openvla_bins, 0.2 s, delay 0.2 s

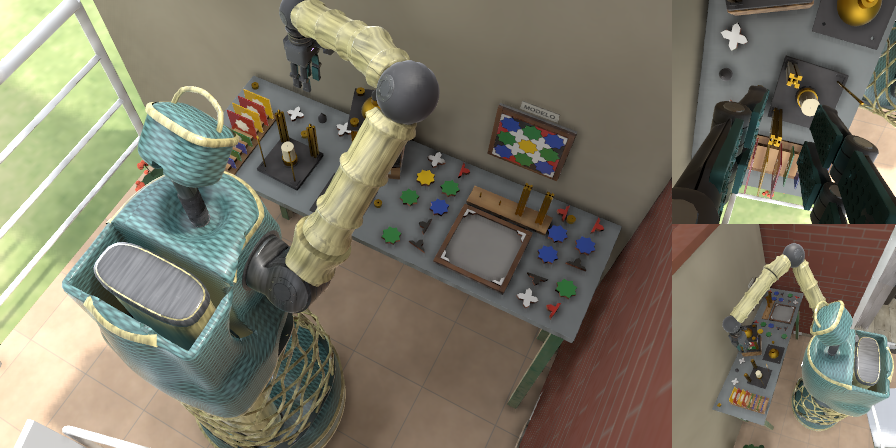R -78 -389 1763, 5 49 87, -53 75 -39, 34. Base. Camera 1678, -6 -49 -87

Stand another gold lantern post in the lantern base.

163 140 119 128 128 128 79 128 128 128
